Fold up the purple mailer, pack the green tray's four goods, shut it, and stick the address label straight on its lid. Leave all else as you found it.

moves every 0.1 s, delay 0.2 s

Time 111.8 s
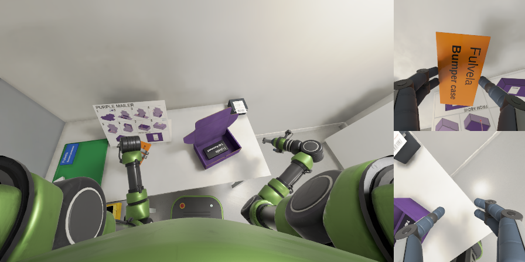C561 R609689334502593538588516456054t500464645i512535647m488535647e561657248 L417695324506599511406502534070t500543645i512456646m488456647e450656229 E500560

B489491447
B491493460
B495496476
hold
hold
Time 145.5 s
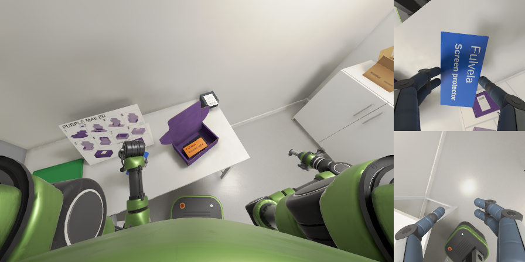C560 R639689313514593535568516429054t500464645i512535647m488535647e565656248 L424695309500600499404500529069t500544645i512458647m488458647e449653219 E500560

L565500498500520498500
L563500507500520498500
L560500519500519499500
L557500527500518499500
L556500534500514499500
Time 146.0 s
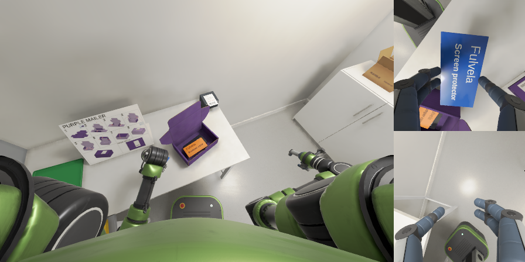C560 R639689313514593535568516429054t500464645i512535647m488535647e565656248 L453695309500600499417501556069t500544645i512458647m488458647e438653220 E500560

L555499538500510499500
L554499541500507499500
L553499542500506499500
L552499543500506499500
L551499544500506499500
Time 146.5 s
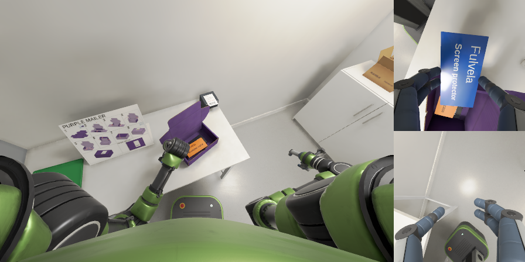C560 R639689313514593535568516429054t500464645i512535647m488535647e565656248 L474696323500600499427501568069t500544645i512458647m488458647e445657241 E500560

L550499544500506499500
L548500542500506499500
L540507535501506499500
L530517527
L518530516501503499500
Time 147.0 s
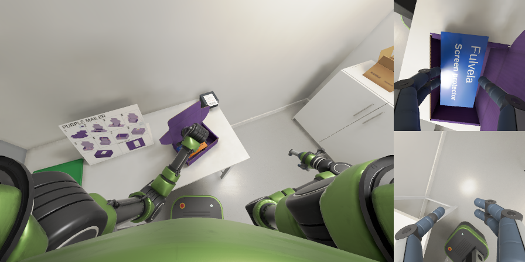C561 R639689313514593535568516429054t500464645i512535647m488535647e565656248 L495696341501600498433502574069t500544645i512458647m488458647e459654261 E500560

L508538507
L501538501
L499531499t500494500i500505500m500505500
L499520499t500498500i500502500m500502500
Lt500501500i500499500m500499500
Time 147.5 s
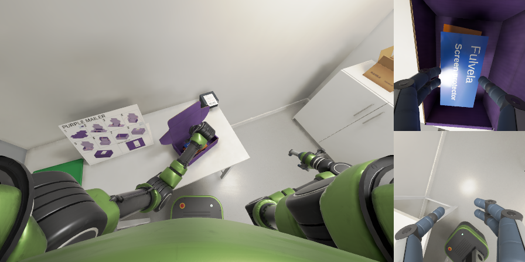C561 R639689313514593535568516429054t500464645i512535647m488535647e565656248 L502710347501600499436502576069t500544645i512458647m488458647e462653264 E500560

Lt500502500i500498500m500498500
Lt500503500i500496500m500496500
Lt500504500i500495500m500495500
Lt500508500i500492500m500492500
Lt500506500
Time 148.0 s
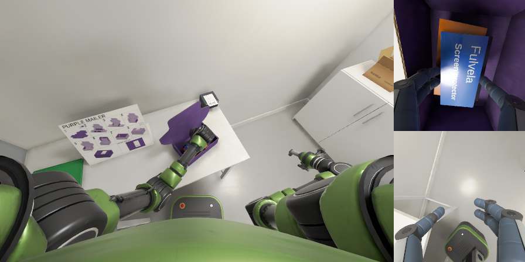C561 R639689313514593535568516429054t500464645i512535647m488535647e565656248 L502713347501600499435502576075t500547645i512456647m488455647e461653264 E500560

Lt500503500
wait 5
L498500499
hold
hold
hold
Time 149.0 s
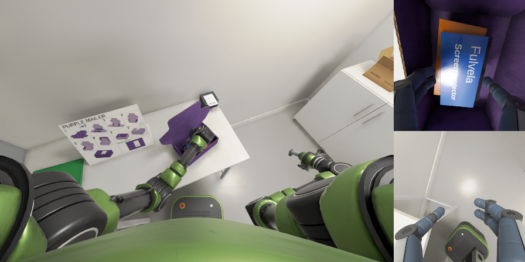C561 R639689313514593535568516429054t500464645i512535647m488535647e565656248 L501713347501600499435502576087t500553646i512449647m488449647e461653264 E500560

L499485499t500496500i500504500m500504500
L497471498t500494500
L490459490500499500500t500496500i500503500m500503500
L480458480500497500500t500497500i500502500m500502500
L467469467500495500500t500495500i500505500m500505500
L457483458500494500500
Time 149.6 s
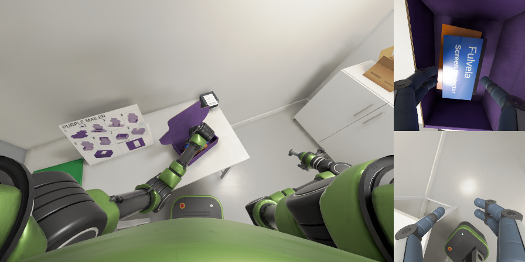C561 R639689313514593535568516429054t500464645i512535647m488535647e565656247 L500704346501600499435502576080t500548646i512452647m488452647e459654261 E500560

L451494452500494500500t500495500i500505500m500505500
L448499450500494500500t500499500i500501500m500501500
L446500451500494500500t500495500i500503500m500503500
L445500453500493500500t500499500
L443500459500489500500t500497500m500503500
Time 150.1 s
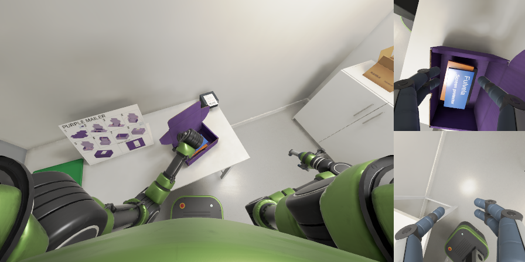C560 R639689313514593535568516429054t500464645i512535647m488535647e565656248 L480698326502600500428502570069t500543646i512457647m488457647e446657242 E500560

L441499465501485500500t500501500m500501500
L438500477501481499500
L436500488501478499500
L434500497502477499500
L433500503502476500500
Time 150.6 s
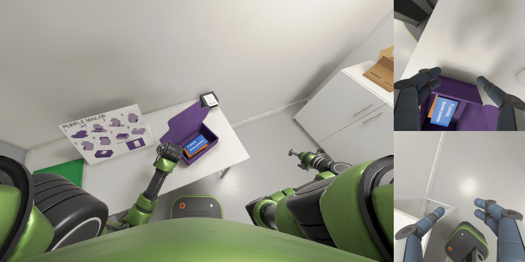C560 R639689313514593535568516429054t500464645i512535647m488535647e565656248 L458698314503600502417502556066t500542646i512459647m488459647e440654223 E500560

L432500509502477501500
L431500514502478501500
L430501515502480501500
L429502513502481501500
L429503508502481501500
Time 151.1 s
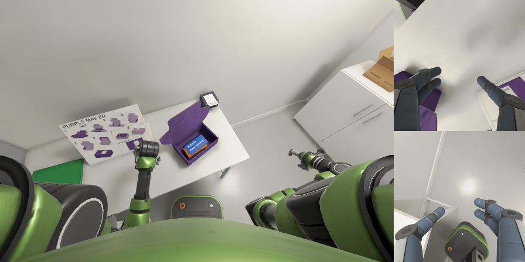C560 R639689313514593535568516429054t500464645i512535647m488535647e565656248 L430698317504600505403502526066t500542646i512459647m488459647e448655225 E500560

L428503503502482501500
L428504498502482501500
L429504493502483501500
L432505483502483501500
L434505474502483502500
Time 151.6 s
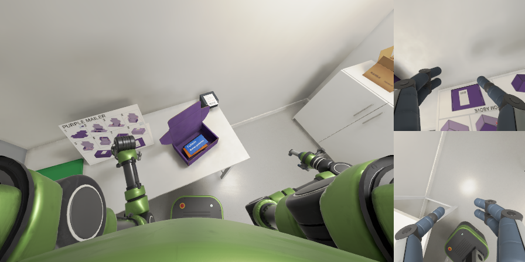C560 R639689313514593535568516429054t500464645i512535647m488535647e565656248 L398700319502600509400503497066t500542646i512459647m488459647e450656237 E500560

L436505468502483502500
L436504467502484502500
L436504467502484501500
L436504467502485501500
L437505465502486502500
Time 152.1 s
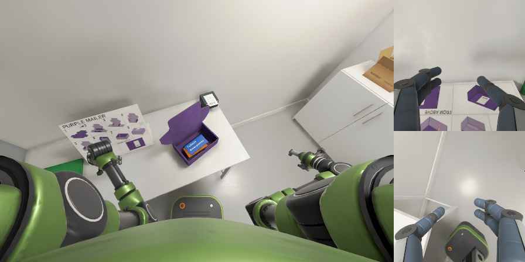C560 R639689313514593535568516429054t500464645i512535647m488535647e565656248 L374702308499599512403502476066t500542646i512459647m488459647e448657243 E500560

L438505463501486502500
L440504460501486502500
L441503459501487502500
L440503460501488502500
L439503463501489502500
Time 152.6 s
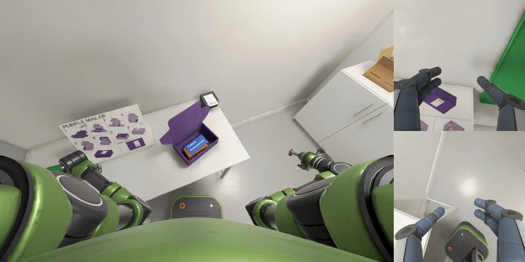C560 R639689313514593535568516429054t500464645i512535647m488535647e566656248 L348704293496599514410502456066t500542646i512459647m488459647e439656249 E500560

L438503463501490501500
L438503463501491501500
L440503460501491501500
L442502459501491502500
L444502456501491502500
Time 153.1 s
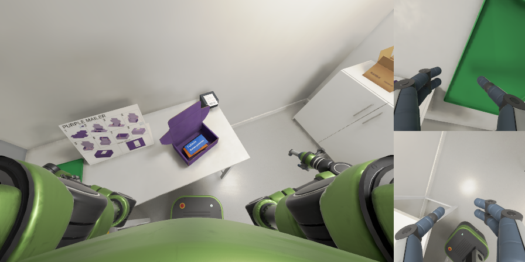C560 R639689313514593535568516429054t500464645i512535647m488535647e566656248 L323705277492599515418502443066t500542646i512459647m488459647e422653252 E500560

L445502454501492502500
L447502452500492502500
L449502450500492502500
L451502449500492502500
L453503450501493501500
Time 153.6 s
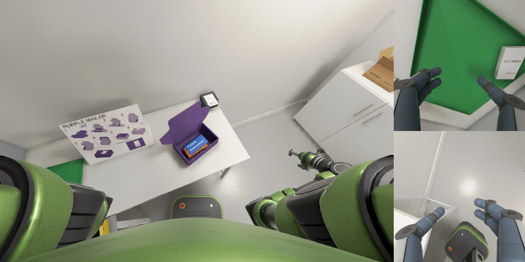C560 R639689313514593535568516429054t500464645i512535647m488535647e566656248 L300707259489598516425502434066t500542646i512459647m488459647e402645250 E500560

L460509457501494501500
L468514466501495501500
L482513479
L492506490
hold
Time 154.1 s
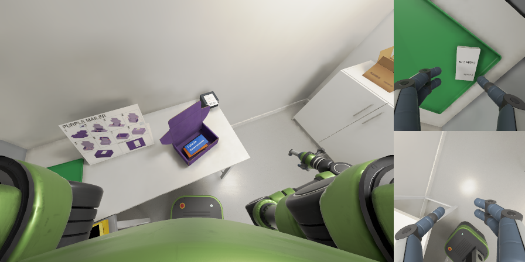C560 R640689313514593535568516429054t500464645i512535647m488535647e566656248 L282711241487598516432503427066t500542646i512459647m488459647e384632244 E500560

L500499499
hold
hold
hold
L503511500
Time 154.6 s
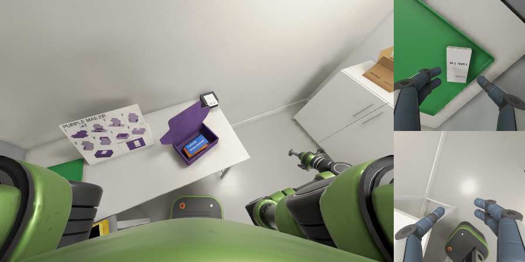C560 R639689313514593535568516429054t500464645i512535647m488535647e566656248 L281712240486598516432502427066t500542646i512459647m488459647e383631244 E500560

L504523501499500501500
L504528501
L502524501
L501514500
hold
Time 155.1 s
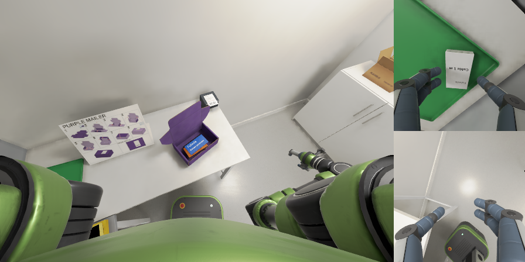C560 R639689313514593535568516429054t500464645i512535647m488535647e566656248 L281720240485598515432501427066t500542646i512459647m488459647e379627244 E500560

hold
Lt500496500i500504500m500504500
Lt500488500i500512500m500512500
Lt500488500m500512500
L501501499t500490500i500512500m500511500
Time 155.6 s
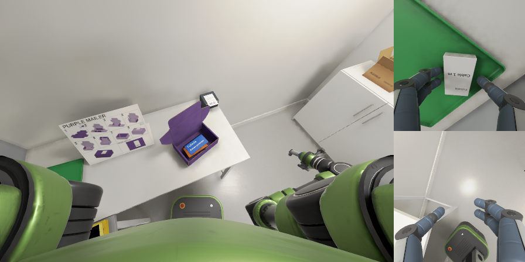C560 R639689313514593535568516429054t500464645i512535647m488535647e566656248 L281722240485598515432501427064t500541646i512459646m488460647e377625244 E500560

Li500505500m500505500
Lt500499500i500501500m500501500
Lt500495499i500503500m500504499
Lt500492498i500506499m500507498
Lt500489497i500508499m500509498
Lm500509498
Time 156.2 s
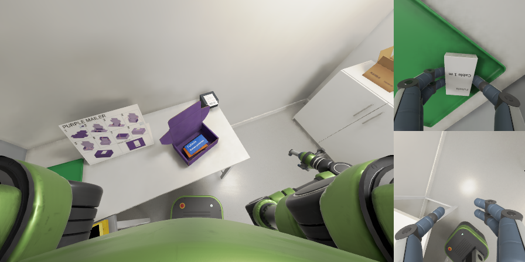C560 R639689313514593535568516429054t500464645i512535647m488535647e566656248 L281722240485598515432501427046t500531646i512467646m488468647e377625244 E500560

Li500508499
Lm500510498
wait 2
L501487499
L502474501
L512466511500502500500
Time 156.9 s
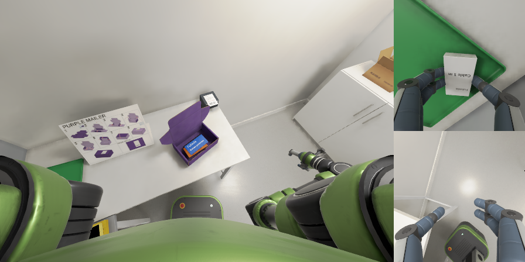C560 R639689313514593535568516429054t500464645i512535647m488535647e566656248 L282721240486598515432501426045t500530645i512468646m488468647e378626244 E500560

L527466524500504500500
L542474536500505500500
L550483544500506500500
L553491548500506500500
L554494549501507500500
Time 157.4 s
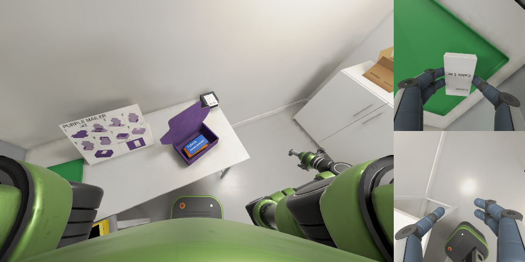C560 R639689313514593535568516429054t500464645i512535647m488535647e566656248 L292709250486598515429500430045t500530645i512468646m488468647e398642248 E500560

L555495548501507499500
L555495547501507499500
L556495546500508499500
L557495545500508500500
L558494544500509500500
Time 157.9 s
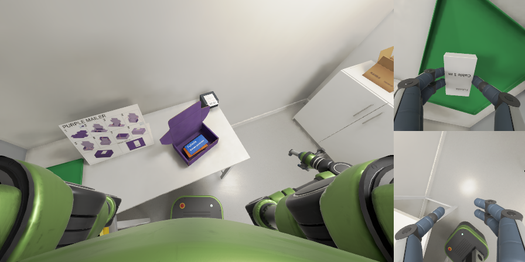C560 R639689313514593535568516429054t500464645i512535647m488535647e566656248 L315707270487598516422501437045t500530645i512468646m488468647e419652251 E500560

L558494542501509499500
L559494541501509499500
L559494540501510499500
L560494539501510499500
L561494537500511500500
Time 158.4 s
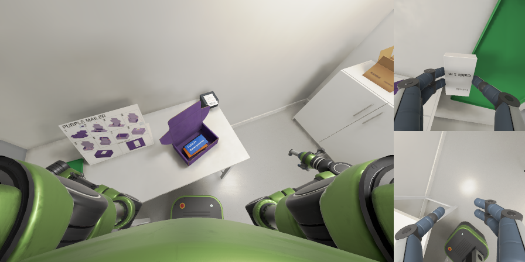C560 R639689313514593535568516429054t500464645i512535647m488535647e566656248 L339705289490598518415500447045t500530645i512468646m488468647e436656249 E500560

L562494536500511500500
L563494535501512499500
L563494534501513499500
L563493532501513499500
L564493530500514499500
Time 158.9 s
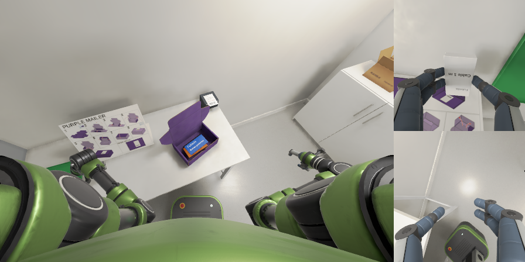C560 R639689313514593535568516429054t500464645i512535647m488535647e565656248 L365702304492598519408500462045t500530645i512468646m488468647e449657243 E500560

L566493527501514499500
L567493523501515499500
L568493519501516499500
L569494513500516499500
L571494507500517499500
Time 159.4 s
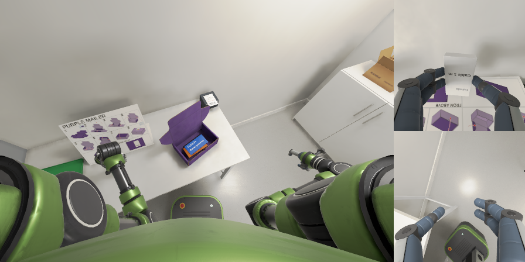C560 R639689313514593535568516429054t500464645i512535647m488535647e565656248 L392699316496598520402500482045t500530645i512468646m488468647e453656233 E500560

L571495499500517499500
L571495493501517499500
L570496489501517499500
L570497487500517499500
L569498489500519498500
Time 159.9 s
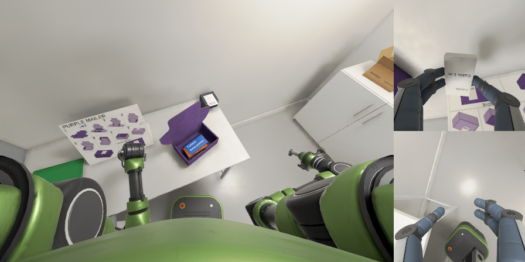C560 R639689313514593535568516429054t500464645i512535647m488535647e565656248 L425697316501598521400500508045t500530645i512468646m488468647e450653219 E500560

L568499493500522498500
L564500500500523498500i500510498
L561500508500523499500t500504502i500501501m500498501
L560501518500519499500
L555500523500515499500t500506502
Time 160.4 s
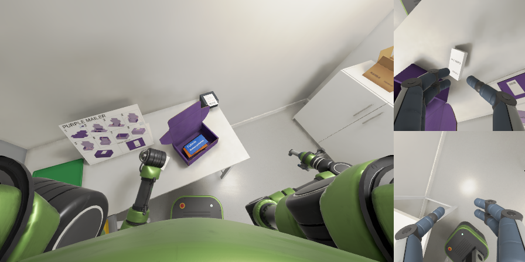C560 R639689313514593535568516429054t500464645i512535647m488535647e565656248 L450696314507598519406500535029t500522643i512475645m488477645e439652215 E500560

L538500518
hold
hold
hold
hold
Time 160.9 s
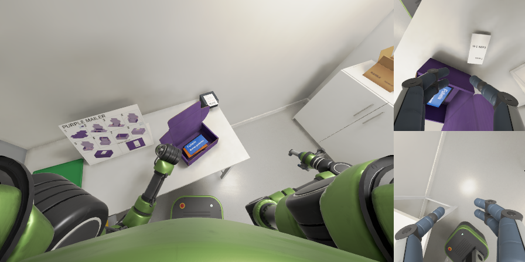C560 R639689313514593535568516429054t500464645i512535647m488535647e565656248 L464697320510598518411501546038t500528645i512473647m488474646e438654225 E500560

L492505499498500501500t500504500i500496500m500495500
L485511500495500503500t500513500i500488500m500487500
L480516501493500504500t500513500i500487500m500486500
L479518502492500504500t500510500
L478518501492500504500
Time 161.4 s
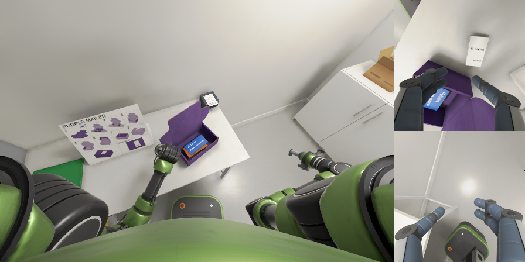C560 R639689313514593535568516429054t500464645i512535647m488535647e565656248 L461699321508599514411501546056t500537646i512464647m488464647e439655226 E500560

L479519501492499504500
L480520501492499504500
L483522501492499503500i500499500
L486524500
L490525500
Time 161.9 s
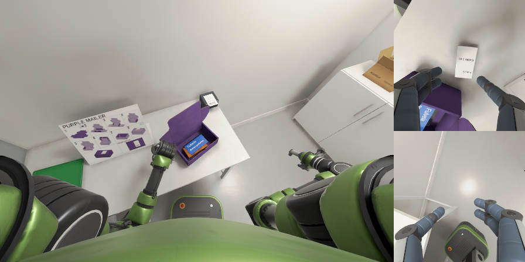C560 R639689313514593535568516429054t500464645i512535647m488535647e565656248 L452708321503600502411502546065t500542646i512460647m488459646e443655229 E500560

L494527499
L497527498500500501500
L498527498
L499525499
L499517499
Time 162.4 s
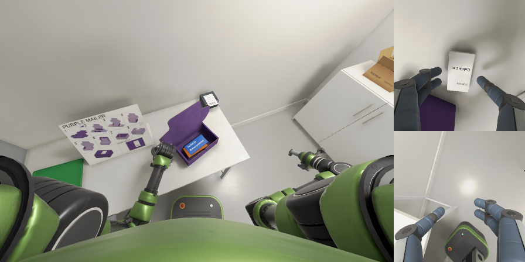C560 R639689313514593535568516429054t500464645i512535647m488535647e565656248 L450719321501600499411502545065t500542646i512459647m488459646e443656230 E500560

L499509499
hold
L500502499t500496500i500504500m500504500
Lt500488500i500512500m500512500
hold
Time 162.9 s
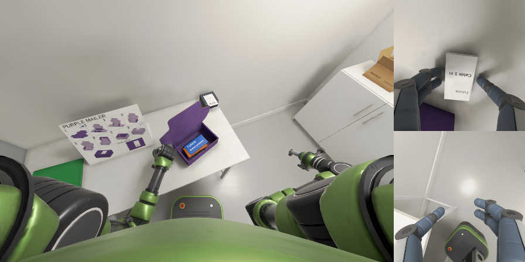C560 R639689313514593535568516429054t500464645i512535647m488535647e565656248 L450723321501600500411501545064t500541645i512460647m488461646e443656231 E500560

Lt500489500i500512500m500511500
Lt500496499i500503499m500503499
Lt500493498i500503499m500504499
Lt500490498i500505499m500506499
Li500505499
Lt500490499i500506499m500508499
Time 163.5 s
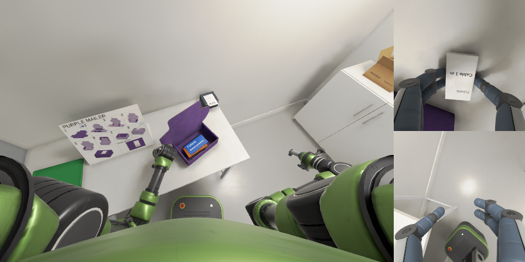C560 R639689313514593535568516429054t500464645i512535647m488535647e565656248 L450723321501600500411501545046t500533645i512469646m488469646e443656231 E500560

Li500507499
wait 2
L500486498
L502470498500501499500
L513454499500505499500
L526449498500509500500
L541452500500515500500
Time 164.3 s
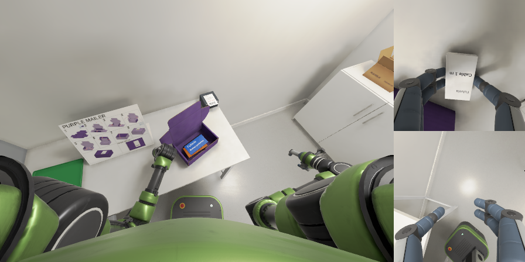C560 R639689313514593535568516429054t500464645i512535647m488535647e565656248 L450718321501600500411501546045t500532645i512469646m488469646e443655230 E500560

L552459503500518500500
L559468512499518499500
L562477521499515499500
L561485532499512499500
L559491539500510500500
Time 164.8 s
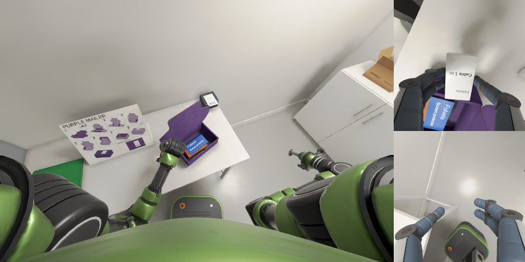C560 R639689313514593535568516429054t500464645i512535647m488535647e565656248 L469700323501600499423501564045t500532645i512469646m488469646e444656239 E500560

L557495544500508499500
L554498545500507499500
L547504540500506499500
L537509532500506499500
L523508520
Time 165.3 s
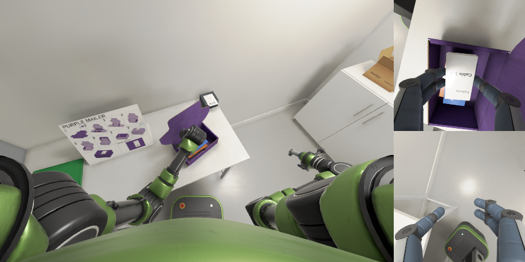C561 R639689313514593535568516429054t500464645i512535647m488535647e565656248 L493698340501600498432502573045t500532645i512469646m488469646e458655260 E500560

L511504509501502499500
hold
hold
hold
hold
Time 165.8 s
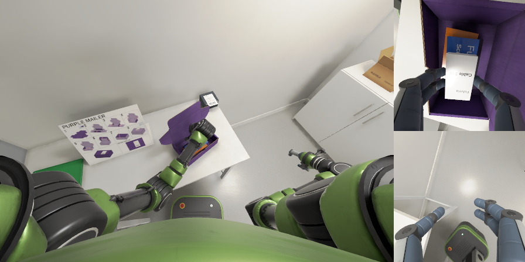C561 R639689313514593535568516429054t500464645i512535647m488535647e565656247 L501700347501600499435502576045t500532645i512469646m488469646e462653265 E500560

L499513500
L499525500
L499531499
L499527499t500493499i500505499m500506499
L499517499t500498500i500502500m500502500
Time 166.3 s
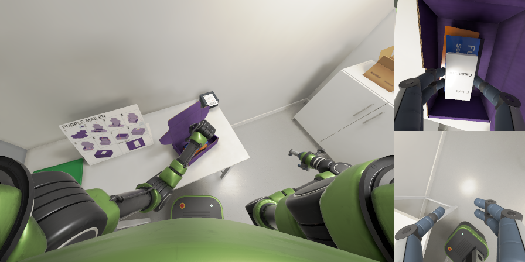C561 R639689313514593535568516429054t500464645i512535647m488535647e565656248 L501707347501600499435502576045t500532645i512469646m488469646e462653264 E500560

Lt500501500i500499500m500499500
Lt500502500i500498500m500498500
Lt500503500i500496500m500497500
Lt500504500i500496500m500496500
Lt500509500i500493500m500493500
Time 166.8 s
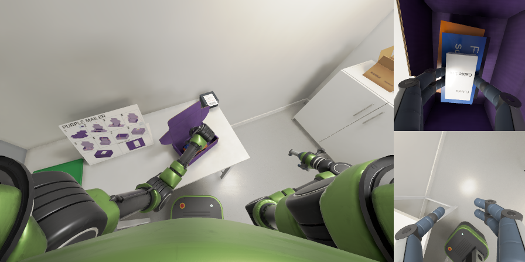C560 R639689313514593535568516429054t500464645i512535647m488535647e565656248 L501711347501600499435502576049t500533645i512468647m488468647e462653264 E500560

Lt500509500
Lt500506500
Lt500501500
hold
hold
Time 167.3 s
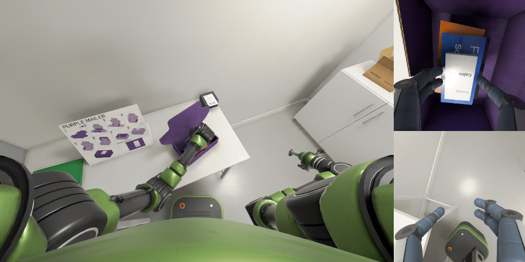C561 R639689313514593535568516429054t500464645i512535647m488535647e565656248 L501711347501600499435502576064t500542645i512461647m488461647e462653264 E500560

L499487499t500501500i500497500m500497500
L499474499
L499464499i500498500
L497463496m500499500
L487469483
L475478467
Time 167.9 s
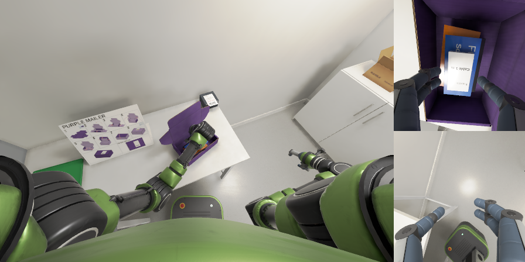C561 R639689313514593535568516429054t500464645i512535647m488535647e565656248 L501701347501600499435502576067t500543645i512458647m488458647e461653264 E500560

L466484454
L462486449
L461486448
L461487449
L461487449
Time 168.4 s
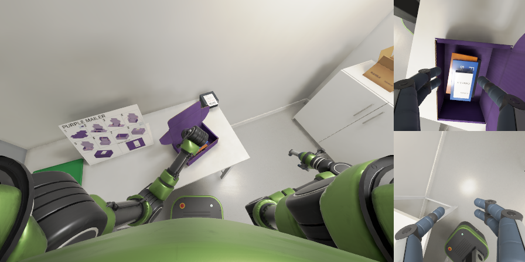C560 R639689313514593535568516429054t500464645i512535647m488535647e565656248 L489694331502600499435502576067t500543645i512458647m488458647e450656249 E500560

L463488452
L474491465
L486495480
hold
hold
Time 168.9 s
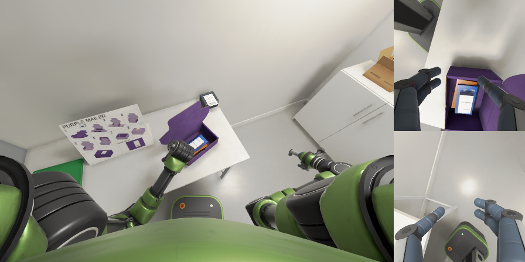C560 R639689313514593535568516429054t500464645i512535647m488535647e565656248 L477689314502600499435502576067t500543645i512458647m488458647e439656233 E500560

L499500500
hold
B499498502
B498492508
B496484517
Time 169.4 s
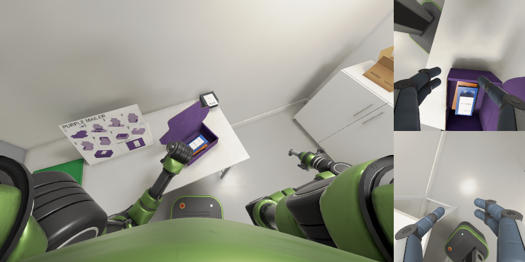C561 R639689313514593535568516429054t500464645i512535647m488535647e565656248 L476689313501600499435502576067t500543645i512458647m488458647e439656233 E500560

B494475526
B491467534
B490459542
B488452549
B487447555
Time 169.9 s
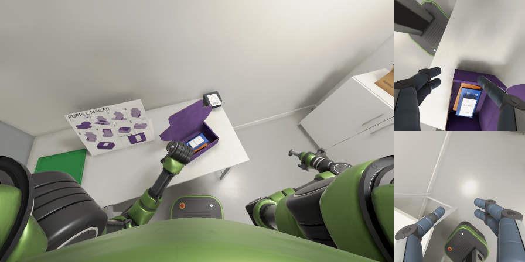C560 R640689313515593535568516429054t500464645i512535647m488535647e566656248 L477689313502600499435502576067t500543645i512458647m488458647e440656232 E500560

B487443560
B487439563
B486437566
B486436567
B486436567
